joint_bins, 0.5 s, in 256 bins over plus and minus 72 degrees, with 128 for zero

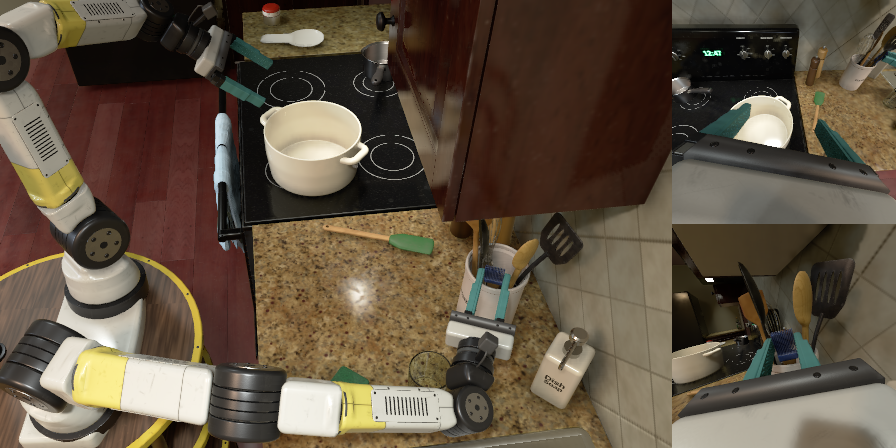R joints 22 66 29 56 71 65 55, 863 -25 203, 38 92 12, 92 -39 7, 35. L joints 41 -16 -15 118 48 49 84, 434 450 333, 80 0 -60, -12 -98 -16, 110. Camera 542 -727 1091, 3 69 -72, 100 -5 0

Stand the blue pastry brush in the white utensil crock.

127 127 127 131 128 124 125 0 128 128 128 128 128 128 128 255
